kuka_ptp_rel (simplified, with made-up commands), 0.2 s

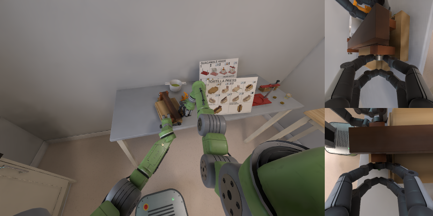R joints 18 28 56 7 59 -122 19, 600 -292 67, -4 31 -95, 99 12 -1, 20, tips 18 -17 146, 18 19 147, -18 5 142, -18 -6 142. L joints -45 -10 57 47 -22 -54 70, 587 -160 68, 82 -21 -54, -56 -6 -83, 16, tips 19 16 145, 18 -17 146, -18 -5 142, -18 5 142. Torso joints 735. Base. Camera 113 -19 731, 66 -15 -74, -22 -98 0

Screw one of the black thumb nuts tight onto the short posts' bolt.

R: PTP_REL {A1 -0.08, A2 -0.26, A3 0.19, A4 0.22, A5 -0.09, A6 0.17, A7 -0.11}
R: GRIP(5.2)
R: SET_thumb({thumb_x 0.0, thumb_y -9.8, thumb_z 4.5})
R: SET_index({index_x 0.0, index_y 14.4, index_z 7.5})
R: SET_middle({middle_x 0.0, middle_y 6.0, middle_z 3.4})
R: SET_ring({ring_x 0.0, ring_y -6.3, ring_z 3.3})
L: PTP_REL {A1 0.04, A2 -0.07, A3 0.10, A4 0.05, A5 0.10, A6 -0.05, A7 -0.10}
L: GRIP(1.4)
L: SET_thumb({thumb_x 0.1, thumb_y 9.1, thumb_z 5.2})
L: SET_index({index_x 0.0, index_y -14.3, index_z 9.4})
L: SET_middle({middle_x 0.0, middle_y -8.3, middle_z 5.4})
L: SET_ring({ring_x 0.0, ring_y 8.1, ring_z 5.2})
